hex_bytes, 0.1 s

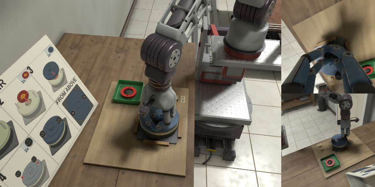R 49 630 564, 1 100 1, -87 0 50, 0, tips 19 -5 146, 18 2 145, -18 5 145, -18 -2 145. Base. Camera 720, 0 67 74, 100 0 0

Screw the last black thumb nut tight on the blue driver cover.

7FD7FC8008057F9AC2FF7800800800800800800800800800800800800800800800
